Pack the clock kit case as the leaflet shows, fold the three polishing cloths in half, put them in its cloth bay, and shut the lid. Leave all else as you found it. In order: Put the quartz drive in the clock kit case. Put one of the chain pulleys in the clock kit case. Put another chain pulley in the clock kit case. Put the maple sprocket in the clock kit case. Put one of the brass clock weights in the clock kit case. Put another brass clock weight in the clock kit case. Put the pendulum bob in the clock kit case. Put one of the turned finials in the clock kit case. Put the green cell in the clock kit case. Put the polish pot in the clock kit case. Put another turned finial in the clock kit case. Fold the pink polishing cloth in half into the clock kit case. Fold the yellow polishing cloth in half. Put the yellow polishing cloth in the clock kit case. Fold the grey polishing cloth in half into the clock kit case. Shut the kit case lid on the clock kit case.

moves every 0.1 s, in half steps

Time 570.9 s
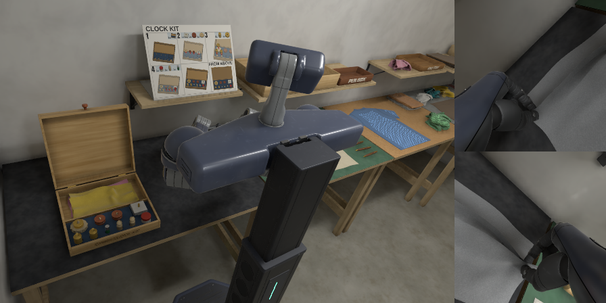C536 R537732598500600500440500580000t516538623i517555624m507545563r490543556l478542551e564695504 L491732572500600499538500408000t515456625i516442626m507455563r490458556l478458551e495680469

R501482492 L504482490
hold
hold
hold
R500498498
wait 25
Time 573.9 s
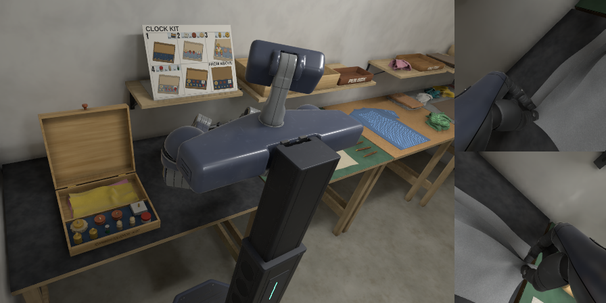C536 R537731598500600499440501580000t516538623i517555624m507545563r490543556l478542551e564696504 L491731571500600499538499408000t515456625i516442626m507455563r490458556l478458551e495681468

R501490494 L501490494
R504482490 L502482490
R504474484 L504474484
R505468481500498500500 L507468481
R507464479 L507462479
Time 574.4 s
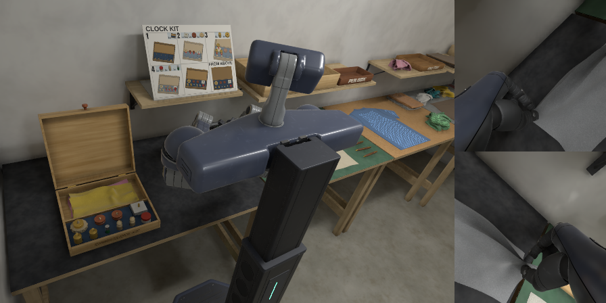C536 R538725595500600499440501580000t516538623i517555624m507545563r490543556l478542551e564696503 L492725569500600500538500408000t515456625i516442626m507455563r490458556l478458551e495683466

R507462479500498502500 L508462477
R506462477 L506462477
R506464475500498500500 L506464475500500500500
R504464472 L504466472
R504464472500496500500 L504466472
